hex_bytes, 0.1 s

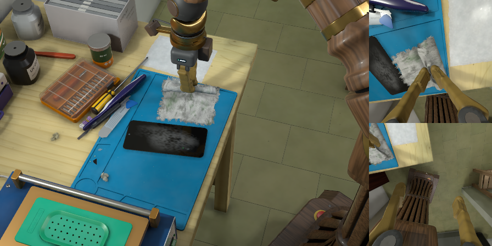R 190 627 843, 0 100 0, 70 0 72, 100. L -15 791 723, -1 100 -3, 29 4 96, 4. Camera 1584, -2 79 62, 100 3 0

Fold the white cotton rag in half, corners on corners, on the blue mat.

8008008008008008000007EE77C81C7FE7FD7E8EFC
